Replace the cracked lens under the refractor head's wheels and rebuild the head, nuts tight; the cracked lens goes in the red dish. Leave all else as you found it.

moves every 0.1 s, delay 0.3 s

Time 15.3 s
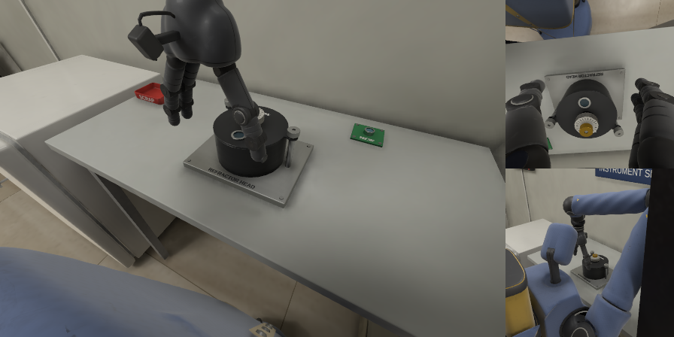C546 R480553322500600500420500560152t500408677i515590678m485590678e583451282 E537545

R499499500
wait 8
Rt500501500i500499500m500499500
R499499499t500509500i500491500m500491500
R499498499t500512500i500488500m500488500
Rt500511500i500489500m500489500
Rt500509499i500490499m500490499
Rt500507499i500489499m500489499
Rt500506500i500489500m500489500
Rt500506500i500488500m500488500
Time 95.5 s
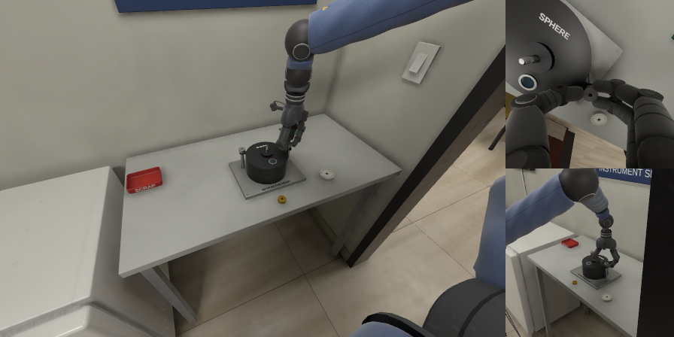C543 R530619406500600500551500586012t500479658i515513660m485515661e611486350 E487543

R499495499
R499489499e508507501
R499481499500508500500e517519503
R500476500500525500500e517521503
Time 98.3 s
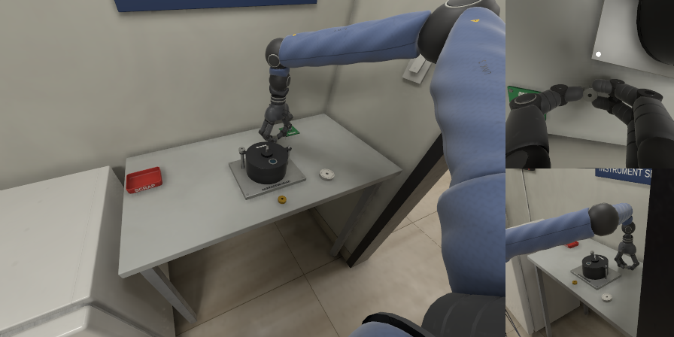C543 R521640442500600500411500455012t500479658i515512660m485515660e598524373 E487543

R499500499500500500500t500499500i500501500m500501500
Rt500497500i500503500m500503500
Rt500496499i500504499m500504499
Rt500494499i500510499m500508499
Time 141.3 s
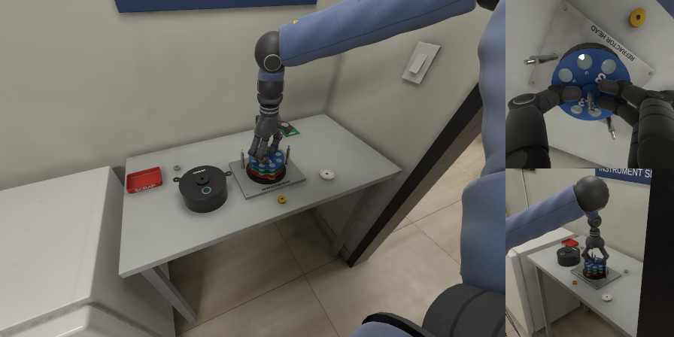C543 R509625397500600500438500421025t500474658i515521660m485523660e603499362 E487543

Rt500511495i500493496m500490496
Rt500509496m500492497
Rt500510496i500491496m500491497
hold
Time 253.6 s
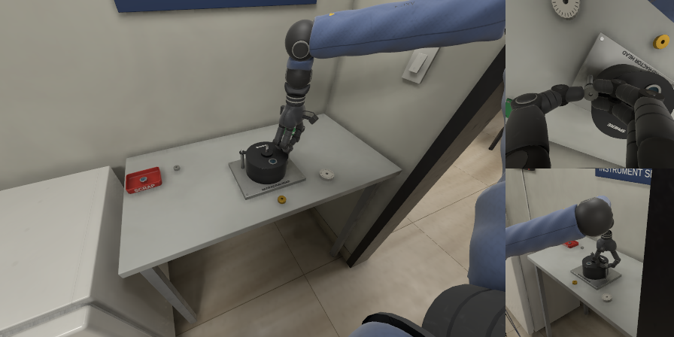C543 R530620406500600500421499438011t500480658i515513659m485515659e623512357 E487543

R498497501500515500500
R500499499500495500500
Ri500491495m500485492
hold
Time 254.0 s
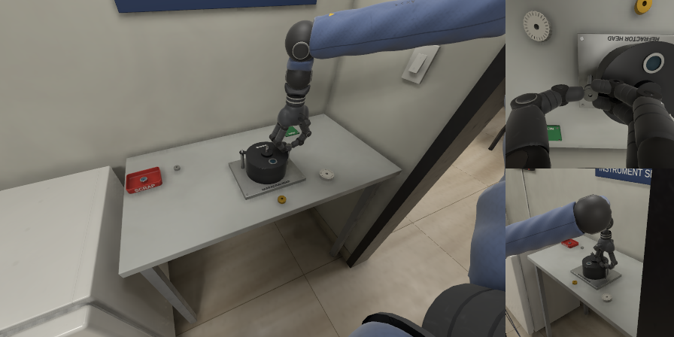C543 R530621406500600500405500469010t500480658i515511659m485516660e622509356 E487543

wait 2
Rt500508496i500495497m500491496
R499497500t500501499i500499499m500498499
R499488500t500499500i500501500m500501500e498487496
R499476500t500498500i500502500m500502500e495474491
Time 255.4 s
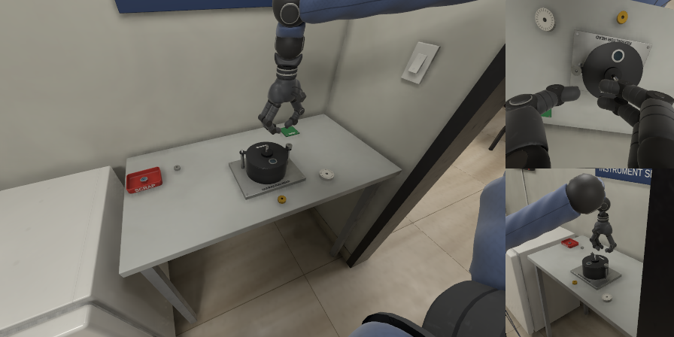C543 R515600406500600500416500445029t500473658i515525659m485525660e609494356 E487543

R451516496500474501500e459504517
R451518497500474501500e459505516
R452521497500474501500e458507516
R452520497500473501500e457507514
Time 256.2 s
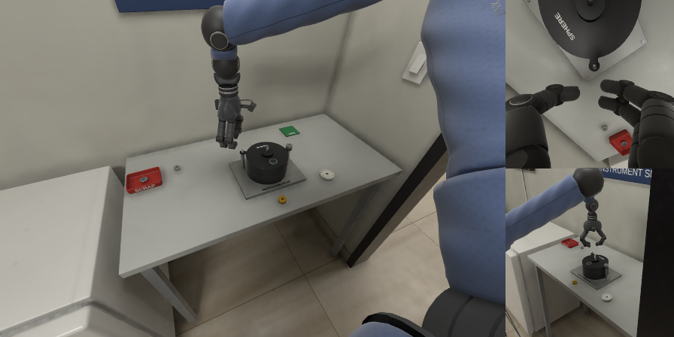C543 R473615404501600499481499402030t500473658i515525660m485525660e570494369 E487543

R452520497500474501500
R453520497501474501500e452509503
R452520498501473501500
R452519497501474501500
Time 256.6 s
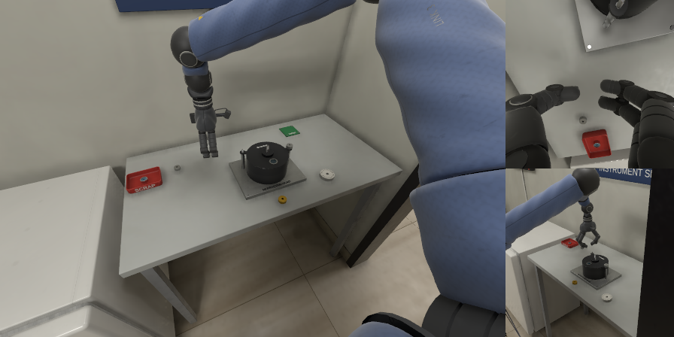C543 R449626403500600499526499404030t500473658i515525660m485525660e548498373 E487543

R453520497500475501500
R456518498501476501500
R466514498501481501500
R476509498501487501500e473506496
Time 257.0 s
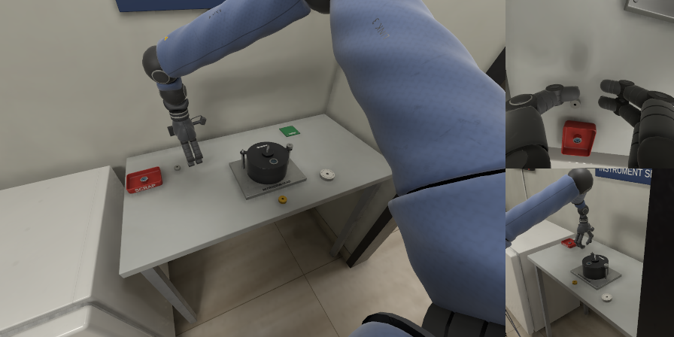C543 R431634403500600499558499418030t500473658i515525660m485525660e527502372 E487543

R488504499501493500500
R495500499
R498499499500499501500
hold
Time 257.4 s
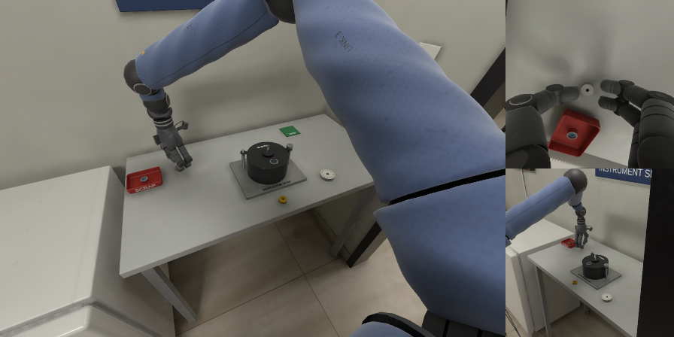C543 R421639403501600500574499433030t500473658i515525660m485525660e514504370 E487543

hold
hold
R499505498t500503500i500499500m500499500
R499511498t500505499i500498499m500498499
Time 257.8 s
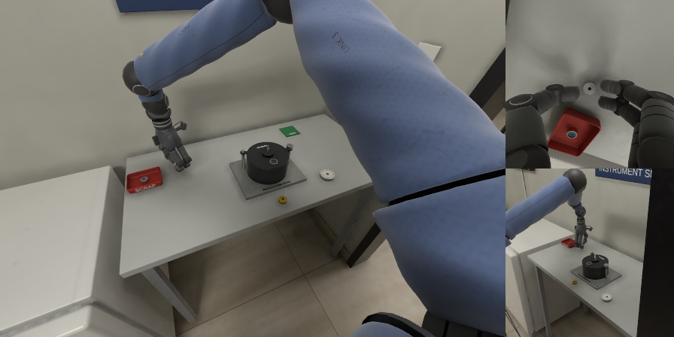C543 R420639403500600500575500434030t500473658i515525660m485525660e514505370 E487543

R499512499t500503500i500499500m500499500
R499509499t500503499i500498499m500498499
R500505498t500504499i500497499m500496499
Rt500498501i500499501m500499501
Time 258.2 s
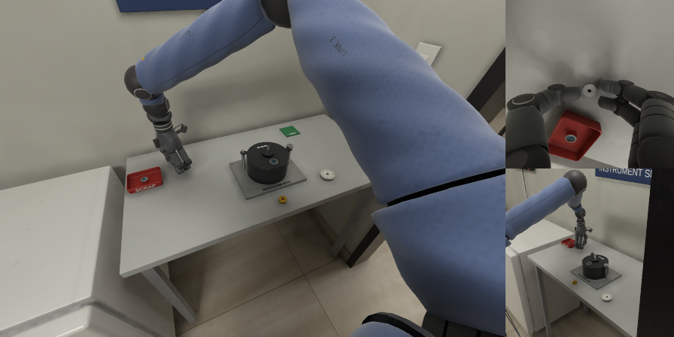C543 R420643403500600500575500434025t500477658i515524659m485524660e514507371 E487543

R499499499
Rt500501501i500497501m500497501
Rt500504501i500495500m500495500
Ri500495500m500495500
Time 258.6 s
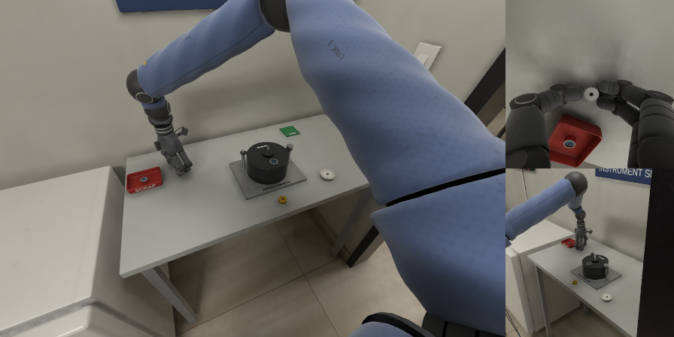C543 R420645403500600500575500434024t500477658i515523660m485523660e514508372 E487543

Rt500504500i500495500m500495500
Rt500499500i500495500m500499500
Rt500500499i500499499m500498499
Rt500504497i500498498m500496498
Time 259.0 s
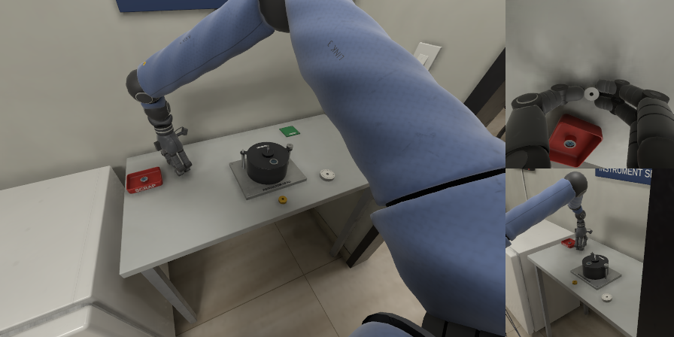C543 R420645403500600500575500434015t500480659i515518660m485518661e514508372 E487543

Rt500507496i500497497m500495497
Rt500505497i500497498m500496498
Rt500505498i500496499m500495498
hold
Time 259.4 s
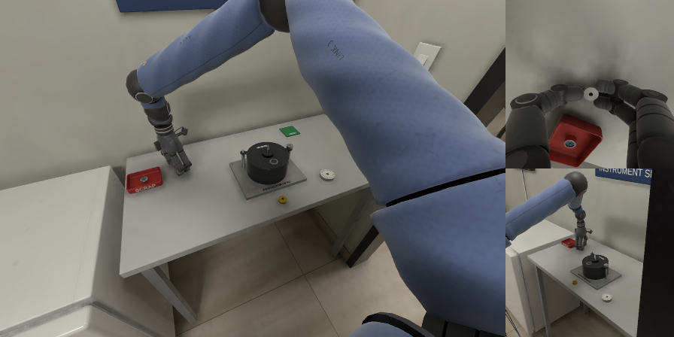C543 R420645403500600500575500434014t500481658i515517659m485517660e514508372 E487543

Rt500505498i500496499
Rt500506498m500494497
R500498499i500495498
R500492499500498500500m500493497
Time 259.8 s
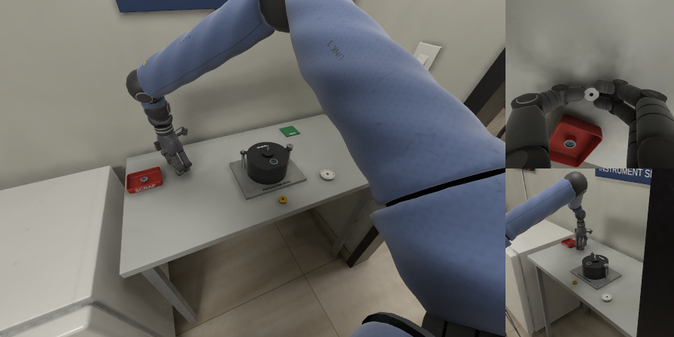C543 R420645403500600500575500434013t500481658i515516660m485517660e514508372 E487543

R501485499500495500500
R509476499500484500500t500506497
R519469498500473499500
R532467498500466500500t500507497i500495498m500493497
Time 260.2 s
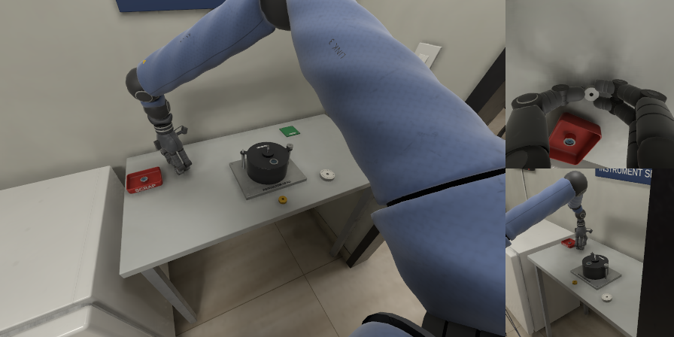C543 R420642403500600500577500436013t500481658i515516660m485517660e514506371 E487543

R541471498500463500500e536474495
R545475498499462500500e540479497
R546478498499461499500i500494497e543486499
R546477498500461499500e542484496
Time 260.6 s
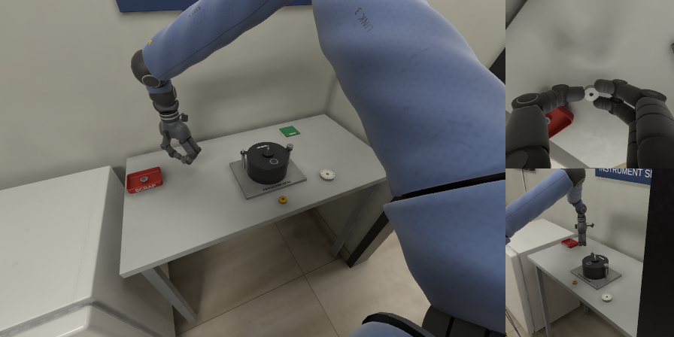C543 R435628402499600500599501487013t500481658i515516660m485517660e526492367 E487543

R546478498499461499500
R545476498499462499500
R545476497500462499500
R546477498500461499500
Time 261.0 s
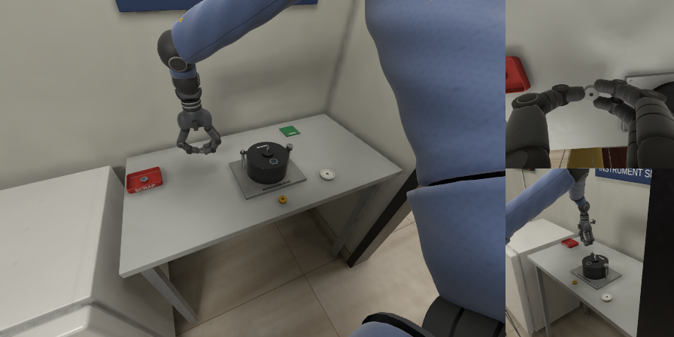C543 R453620401499600500593500538012t500481658i515516659m485517660e545482364 E487543

R547480498499461499500
R546487498499462499500e540494491
R542496498499465499500e546512503
R527509499499474500500e529517509
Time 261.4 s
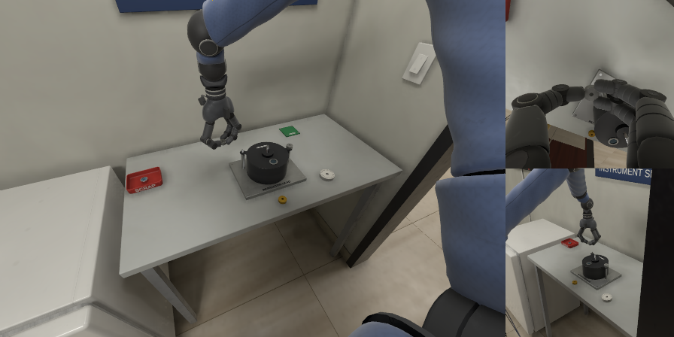C543 R474610401500600500556500583012t500481658i515516659m485517660e560470355 E487543

R510517499500484499500e507513509
R500512498500492499500e496507506
R498503498e498503503
Re500502502
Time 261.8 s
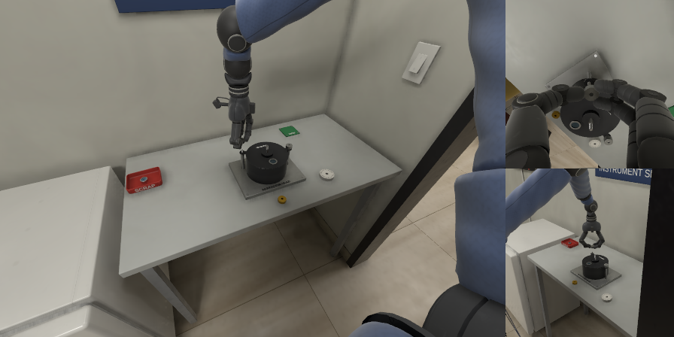C543 R485613400499600500519500598012t500481658i515516659m485517660e572474356 E487543

hold
hold
hold
R499500499
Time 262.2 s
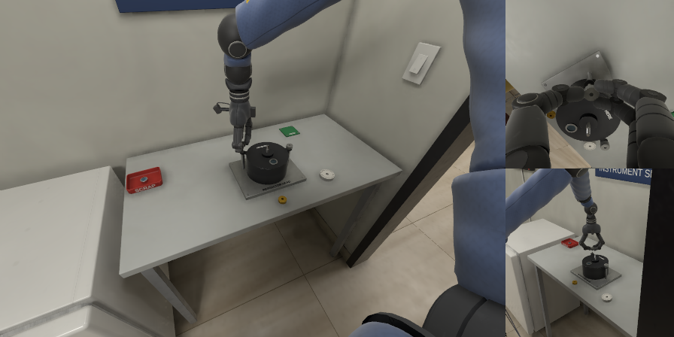C543 R486615400500600500517500599012t500481658i515516659m485517660e573475357 E487543

R499502498
R499503497
R498504497
R498504497
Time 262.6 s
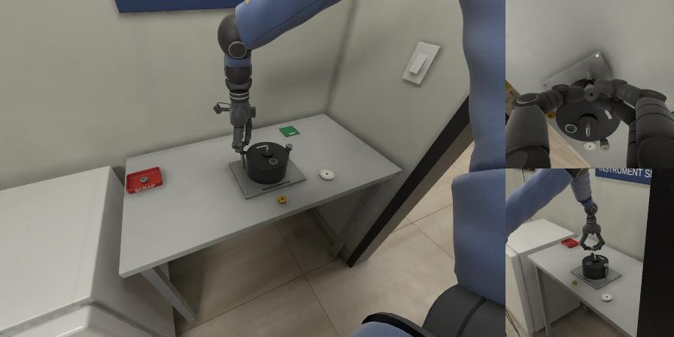C543 R486615400500600500517500599012t500481658i515516659m485517660e573475357 E487543

R499505498
R499505499
R500504499
R499504499
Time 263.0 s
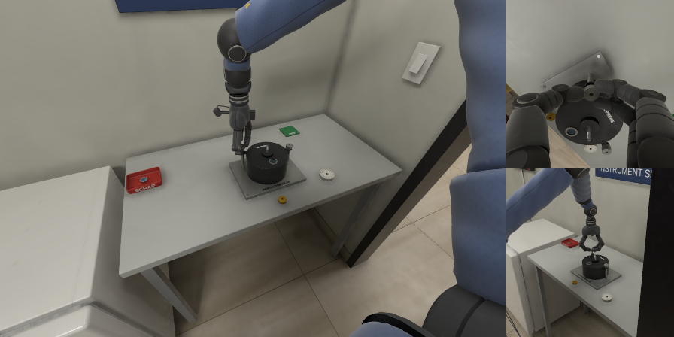C543 R486618400500600500517500599012t500481658i515516659m485517660e572476358 E487543

R499503499
hold
hold
R499499501500521500500e508516509
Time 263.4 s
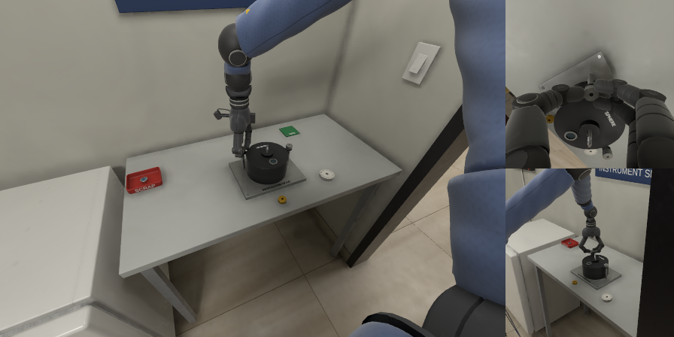C543 R486620400500600500517500599012t500481658i515515659m485517660e572478359 E487543

R500499502500542500500
R500499502500549500500t500508496i500496498m500492496
R499499501501549499500
R499499500501549499500e506515508
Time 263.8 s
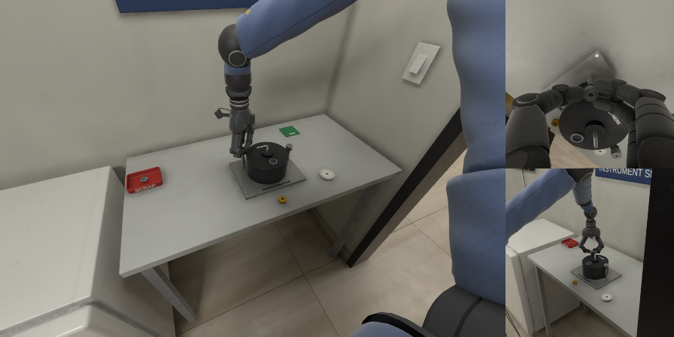C543 R486620400499600500545501589012t500480659i515514659m485516660e575482361 E487543

R499499500500549500500
R499499500500548500500e507515507
R500499500500548500500
R500499500500549500500e506514507
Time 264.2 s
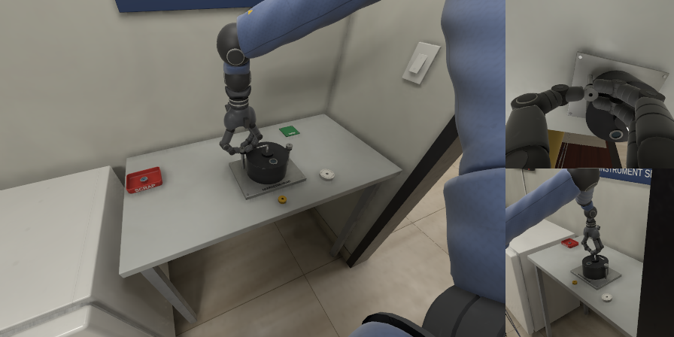C543 R486620400500600500596500527012t500481658i515514659m485516659e578488364 E487543

R500499500500549500500
R500499500501548499500
R500499500501548499500e504514506
R500499499500547500500
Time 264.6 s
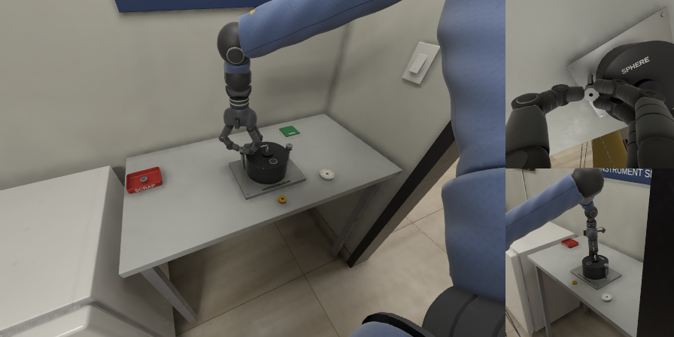C543 R486620401500600500590500456012t500481658i515515659m485516659e581494367 E487543

R499499499500548500500e505513505
R499500499500548500500
R499499499501547500500
R499499499500547500500e503512505
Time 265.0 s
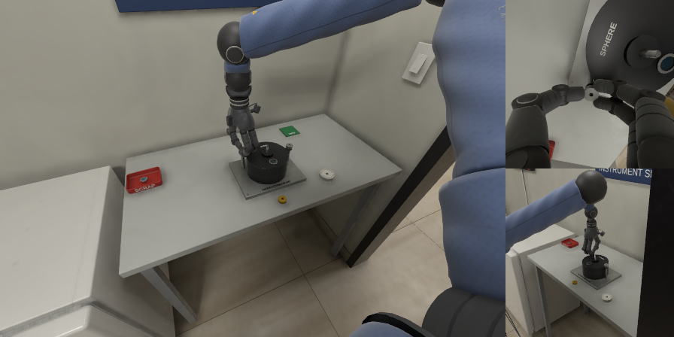C543 R486620401500600500538500407012t500481658i515515659m485517660e583499369 E487543

R499500499500548500500
R499499498500548499500
R498499499500548499500e502511504
R498500499500548500500
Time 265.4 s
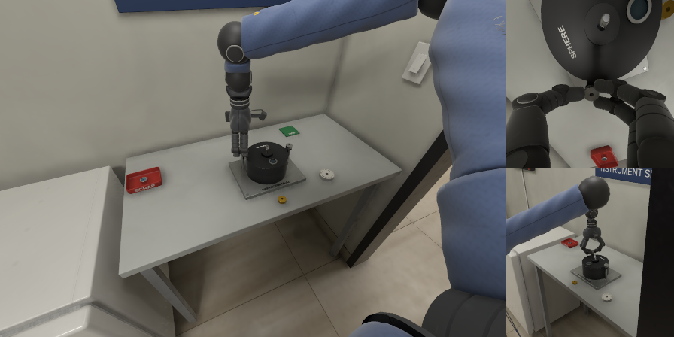C543 R486620401500600500475500403012t500481658i515515659m485517659e585504371 E487543

R498499499501547500500
R498499499500547500500e501511504
R498500499500548499500
R497499499500548499500e500510504
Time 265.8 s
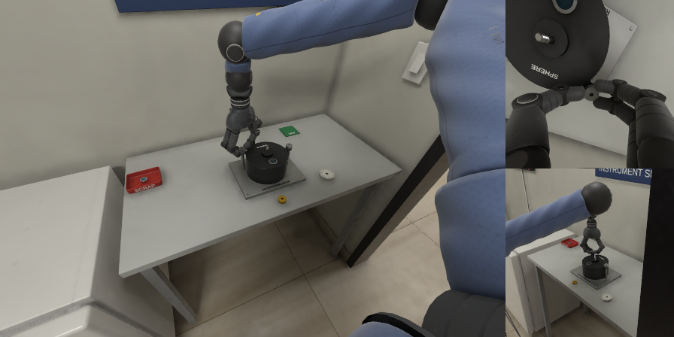C543 R486620401500600500417500444012t500481658i515515659m485516659e587509372 E487543

R497499499500548500500
R498500500501548500500e502510503
R498499500500547500500e500503501
R498499500500545500500e498502501
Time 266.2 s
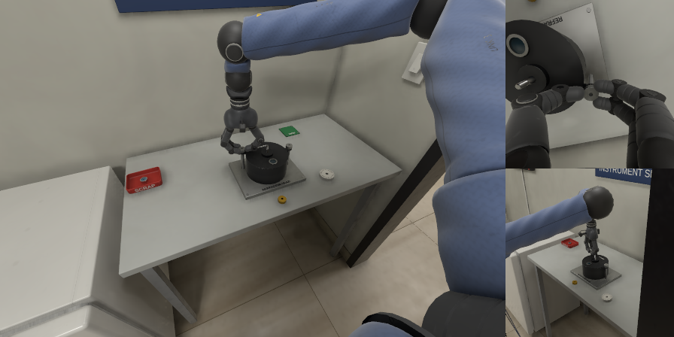C543 R486620400500600500401500513012t500480658i515515659m485516659e588512374 E487543

R498499500500544500500t500506497i500498499m500495498
R498499500500545500500t500502499i500499500m500498500e500509503
R498500500500546500500t500499500i500501500m500501500
R498499500500534500500t500498500i500503500m500502500
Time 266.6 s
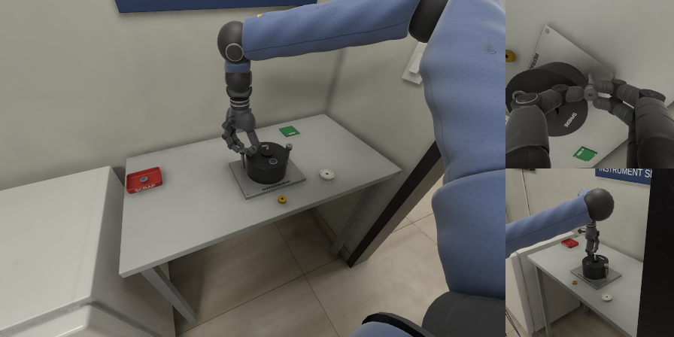C543 R486620400500600500432500574012t500480658i515514659m485516659e588514374 E487543

R499499500500514500500t500498500i500504500m500504500
Rt500497500i500505500m500505500
R499499498t500497499i500506500m500505500
Rt500497500i500505501e499497499
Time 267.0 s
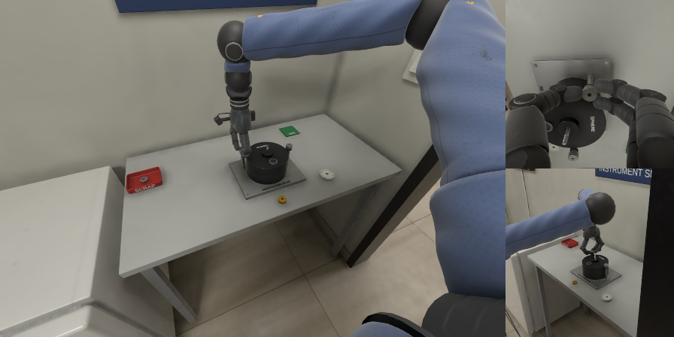C543 R486620400500600500474500597018t500477659i515517659m485518659e589517375 E487543

Rt500499500i500504501m500503501
R499498499500486500500e495485496
R500499499500468500500t500501500e495479494
R500497499500457500500
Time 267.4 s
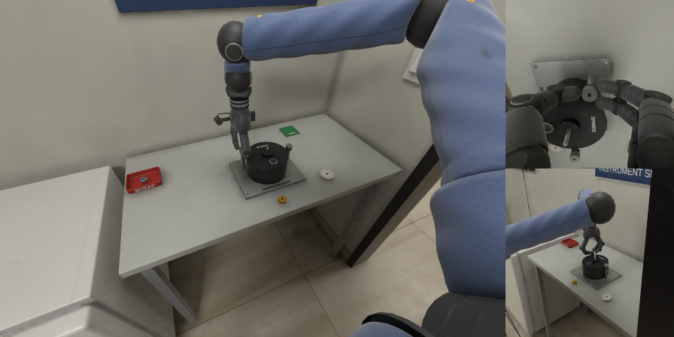C543 R486620400500600500471500596026t500474658i515523660m485523660e588515374 E487543

R500498499500453500500e498491497
R500499500500453500500
R500499499500453500500e497492497
R500499499500452500500
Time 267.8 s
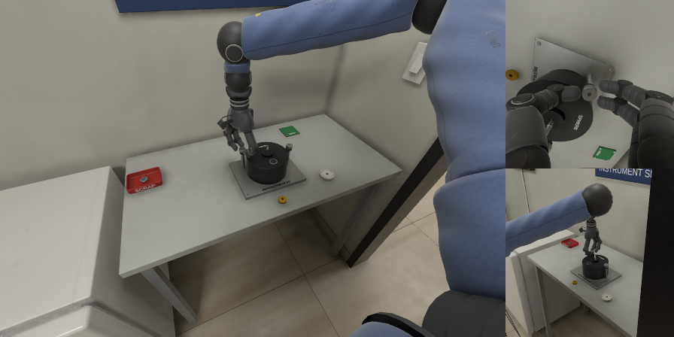C543 R486620401500600500424500565026t500475658i515523660m485523660e587508372 E487543

R499498499500453500500e497491497
R499498499500453500500
R499498499500453500500
R500499499499453500500e495491497
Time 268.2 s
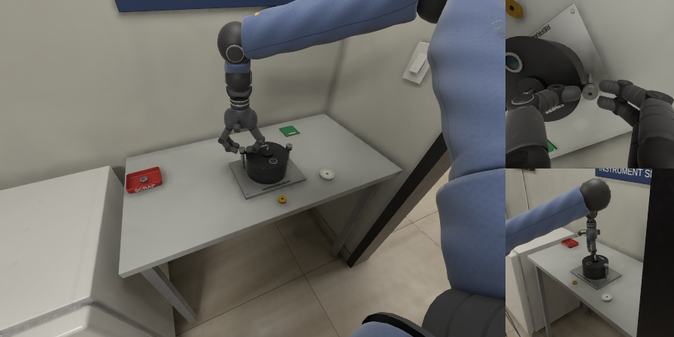C543 R486620401500600500400500490026t500475658i515523660m485523660e585503370 E487543

R499499500499453500500
R499498500500454500500
R498498499501456500500e499500500
R499499499500456500500
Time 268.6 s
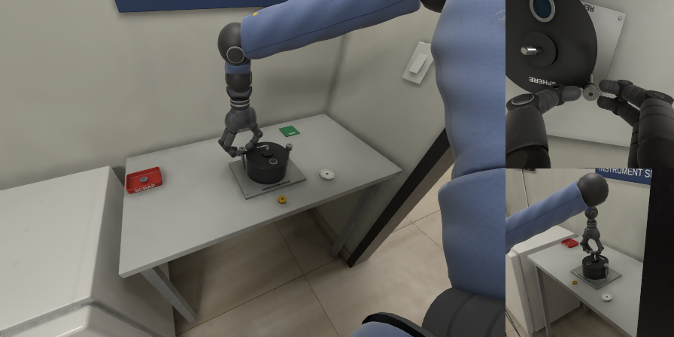C543 R486620401500600499431499427026t500475658i515523660m485523660e583498369 E487543

R500499499500454500500
R499498499500453500500e495489496
R498498498500453500500
R498498498500453500500
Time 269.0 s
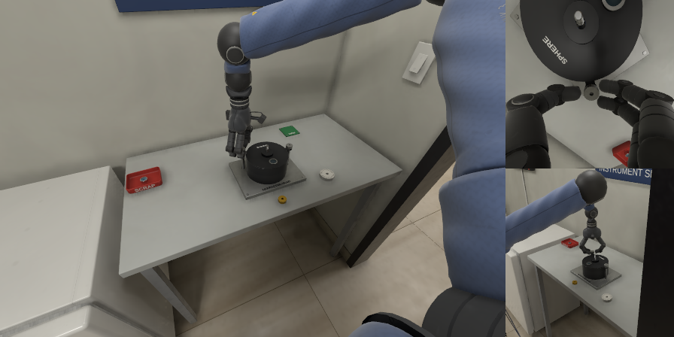C543 R486620401500600500485500401026t500475658i515523660m485524660e583496368 E487543

R499499499500451500500e494490496
R500499499500451500500
R499498499500451500500e493488494
R499498499500451500500
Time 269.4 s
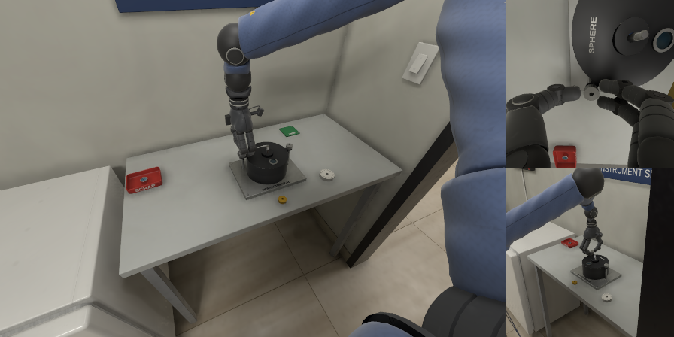C543 R486620401500600500554500416026t500475658i515523660m485524660e580491366 E487543

R499497498500451500500e492488494
R499499498500450500500
R500499499500450500500e492488495
R500498499500450500500
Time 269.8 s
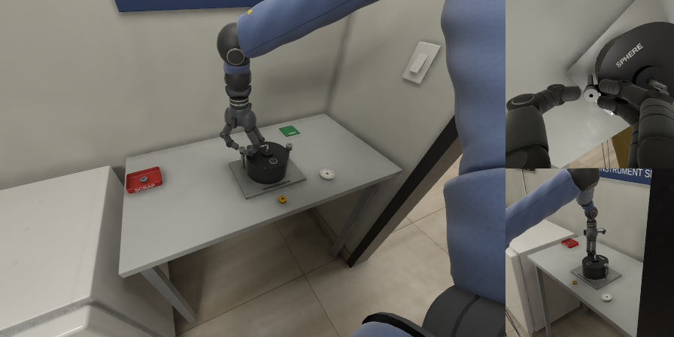C543 R486620401500600500597500476026t500475658i515523660m485523660e576485363 E487543

R499498498500451500500t500505500i500495500m500495500
R500499498499451500500e490489493
R500499498499451500500t500505500m500495500
R500498499500451500500t500499500i500495500m500495500
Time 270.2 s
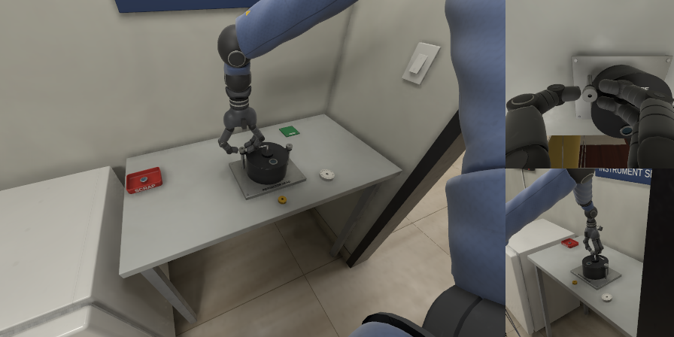C543 R486620401500600500587500549025t500476658i515523660m485523660e572479360 E487543

R500498499500452500500i500495501m500495500e489488493
R501498499500467500500i500495500m500495499
R500498499500487500500i500495500m500500499
Ri500494500m500501500
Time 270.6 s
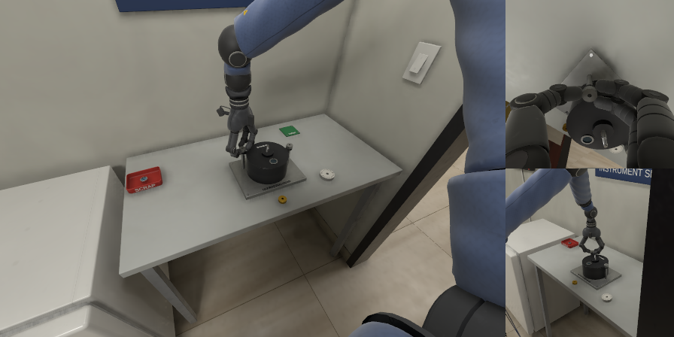C543 R486620400500600500525500597017t500476659i515516660m485516660e567473356 E487543

Rt500504499i500498499m500498499
R499499498500502500500t500507497i500497497m500495498
R499499498500517500500t500506498i500499498m500496499e518523515
R499499499500537500500i500497498m500496499e527535521
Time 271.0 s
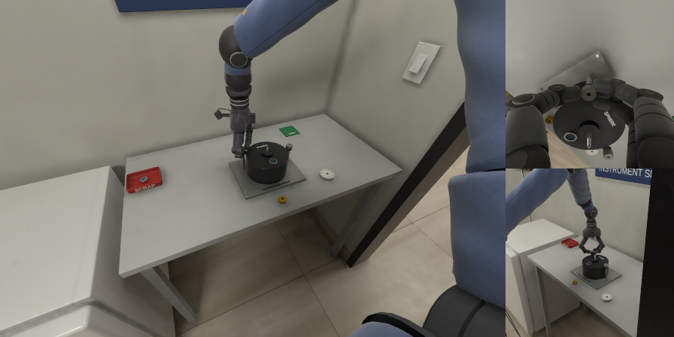C543 R486620400500600500520500598015t500476659i515513661m485515660e566472355 E487543

R499499500500547500500t500505498i500496498m500495498
R498499499501549500500t500506497i500495498
R498499499501550500500t500508496i500495497m500495497
R498499499500551500500t500509496i500494497m500494497e507516509
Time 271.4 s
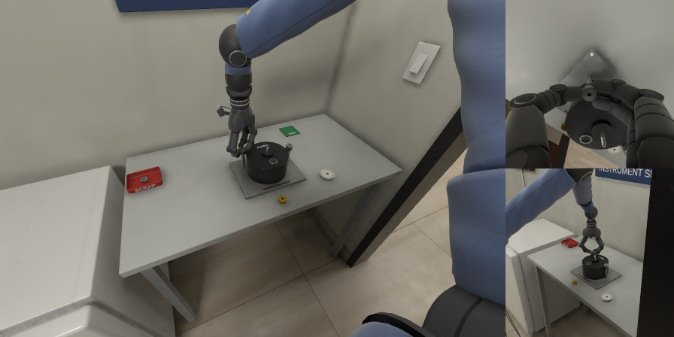C543 R486620400500600499561501579014t500477659i515513660m485514660e574481361 E487543

R498499500500550500500t500508496
R498499500500550499500m500493497
R498499500500550499500e505515508
R498498500501549500500
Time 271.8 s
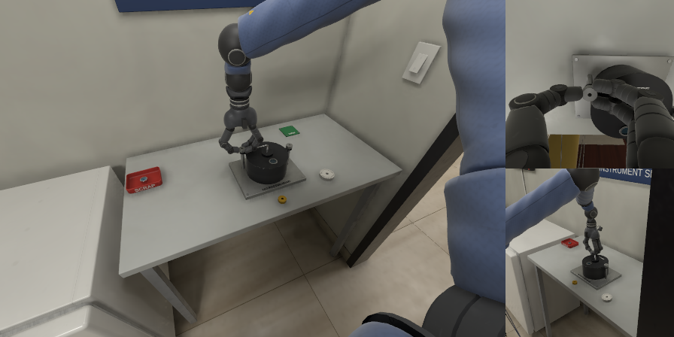C543 R486620401500600500599500516013t500479658i515513660m485515660e578488364 E487543

R498498500501548500500e506513506
R499499500500548500500
R498499500500548500500
R498499501500548500500e503513505
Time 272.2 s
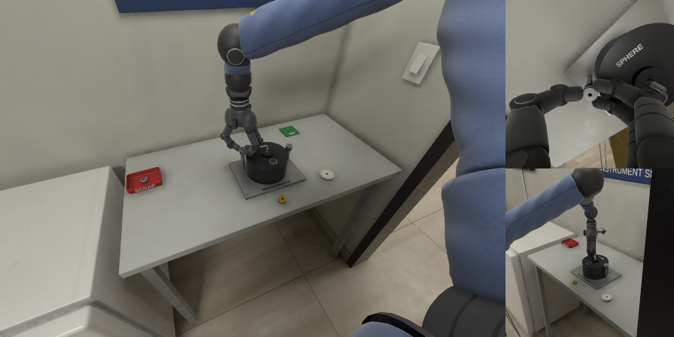C543 R486620401500600500584500445012t500479658i515513660m485515660e581493367 E487543

R498498501501548499500
R499498500501548499500
R499499500500548500500e505512505
R499499500500548500500
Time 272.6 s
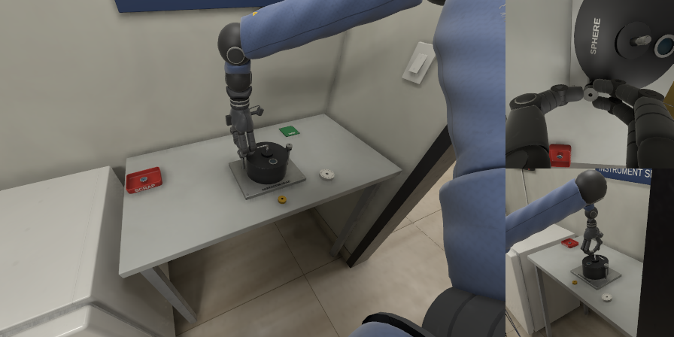C543 R486620401500600500526500403012t500480658i515514660m485515660e583498369 E487543

R499499500501547500500
R499499500501547500500e503514505
R499498500500548500500
R499499500500548500500e502511504
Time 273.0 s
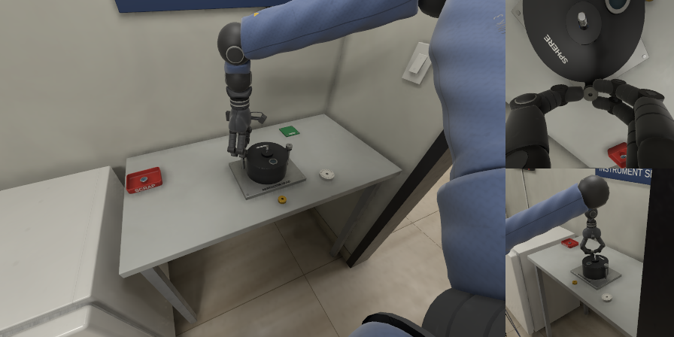C543 R486620401500600500456500410012t500480658i515514660m485515660e585503371 E487543

R499499500500548499500
R499498500500548499500
R499499500500548500500e503511503
R499499500501548500500
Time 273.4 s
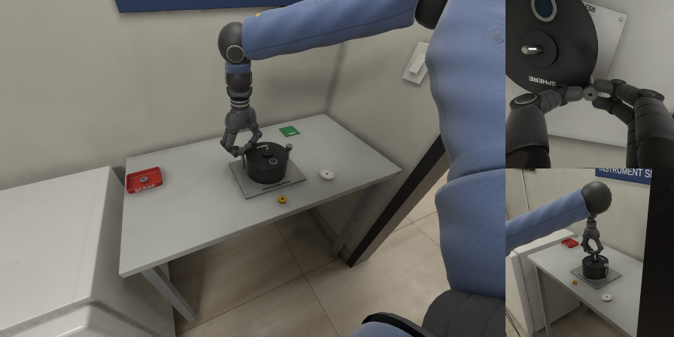C543 R486620401500600500404500470012t500479658i515514660m485514660e587508372 E487543

R499498499501548500500
R499498499500547500500e502509503
R499499499500545500500
R499498499500545500500t500505498i500495498m500495498e499502501
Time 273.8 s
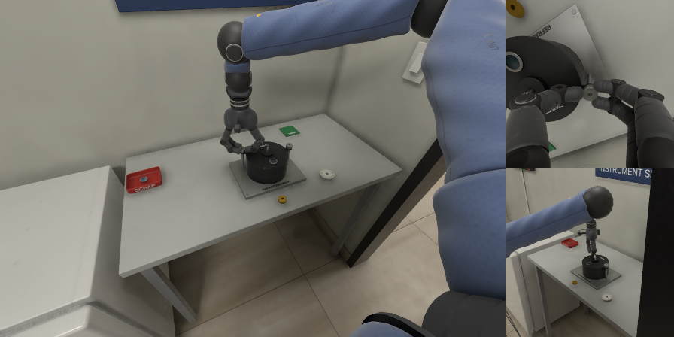C543 R486620400500600500405500533012t500479658i515514660m485514659e588512373 E487543

R499498499500546500500t500502499i500499499m500499499
R499498499500545499500t500499500i500501500m500501500e500505502
R499499499500531500500t500498500i500503500m500502500
R499499499500512500500t500497500i500504500m500503500
